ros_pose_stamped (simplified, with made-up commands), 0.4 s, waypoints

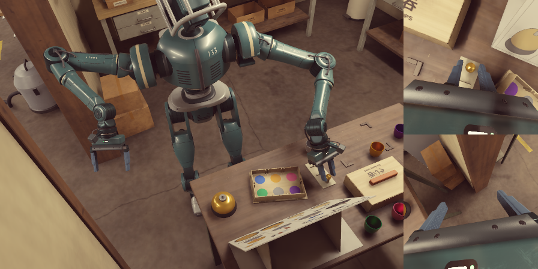R 382 -406 206, 56 -15 -82, -26 -97 1, 110. L 542 389 51, 47 15 -87, 30 -95 0, 34. Base. Camera 1180 -122 1145, -67 6 -74, 21 97 -11
right_pose: {position: {x: 0.3816, y: -0.4058, z: 0.2062}, orientation: {x: 0.945, y: -0.122, z: 0.300, w: 0.043}}
right_gripper: {position: 0.1100}
left_pose: {position: {x: 0.5417, y: 0.3890, z: 0.0507}, orientation: {x: -0.956, y: -0.148, z: -0.251, w: 0.040}}
left_gripper: {position: 0.0339}
base: {forward: 0.0000, left: 0.0000, turn_left: 0.000}

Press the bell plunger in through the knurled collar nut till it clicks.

right_pose: {position: {x: 0.3816, y: -0.4059, z: 0.2061}, orientation: {x: 0.945, y: -0.122, z: 0.300, w: 0.043}}
left_pose: {position: {x: 0.5418, y: 0.3889, z: 0.0507}, orientation: {x: -0.956, y: -0.148, z: -0.251, w: 0.040}}
left_gripper: {position: 0.0261}
base: {forward: 0.0001, left: 0.0000, turn_left: 0.000}
